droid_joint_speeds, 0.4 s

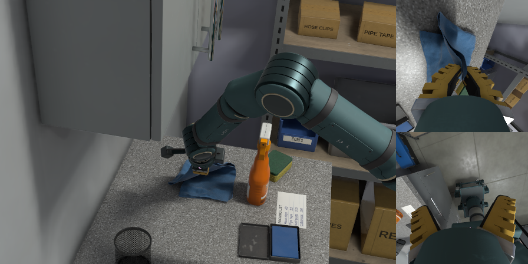R joints -43 37 -9 104 -14 52 44, 458 75 248, 0 0 -100, 0 -100 0, 87. L joints 103 33 31 100 39 26 -21, 259 697 92, 60 9 -80, 79 12 60, 1. Torso joints 185. Camera -905 384 1058, 78 22 -59, 31 -95 5

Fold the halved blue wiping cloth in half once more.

[0.00, 0.00, 0.00, 0.00, 0.00, 0.00, 0.00, 0.00, 0.06, 0.00, 0.05, 0.04, 0.07, -0.03, -0.05, 0.99, 0.000]
